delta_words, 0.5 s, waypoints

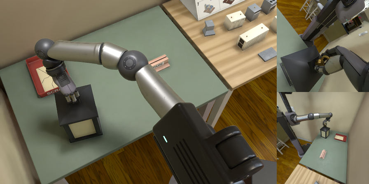R -245 946 555, -5 100 7, 56 9 -82, 22, tips 13 20 105, 18 55 105, 4 56 105, -10 50 102. Base. Camera 2002, -1 86 51, 100 1 0

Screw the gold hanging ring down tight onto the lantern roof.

R down 1 cw 53 close 18t502519495i499488497m500496498r500500500 B500500500
